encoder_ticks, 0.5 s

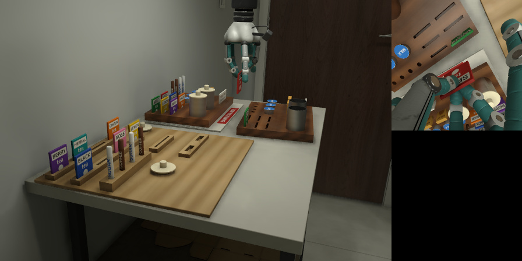R joints 38 45 79 1 56 -44, 561 -392 975, 1 1 -100, 100 9 1, 3, tips 0 -9 146, 90 -29 145, 6 8 147, -6 8 148, -89 -29 145. Torso joints 731. Base. Camera 292 701 1174, 33 -88 -33, -93 -36 1
2484,2559,2946,2059,2684,1548,3,0,-9,146,90,-29,145,6,8,147,-6,8,148,-89,-29,145,731,0,0,2048

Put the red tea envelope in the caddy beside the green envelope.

2529,2642,2935,2048,2617,1511,0,0,-2,142,90,-29,145,2,2,143,-1,1,144,-89,-29,145,731,0,0,2048
